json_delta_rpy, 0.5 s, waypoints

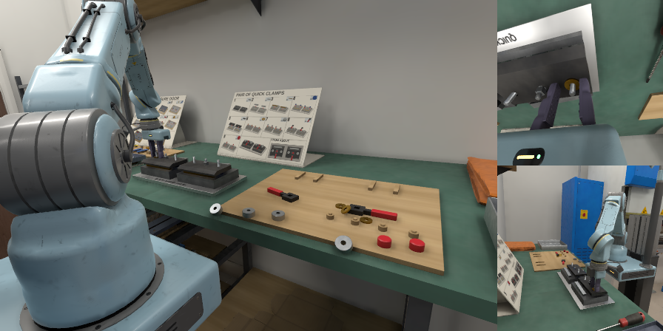R 483 444 73, 0 0 -100, 0 100 0, 31. Base. Camera -61 -343 267, 79 55 -28, 56 -83 -6

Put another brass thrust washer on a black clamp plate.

{"arm": {"position": {"x": -0.3, "y": -41.3, "z": 43.7}, "rotation": {"roll": -0.1, "pitch": 0.3, "yaw": -0.2}}, "base": {"forward": -0.1, "left": 0.6, "turn_left": 0.0}}
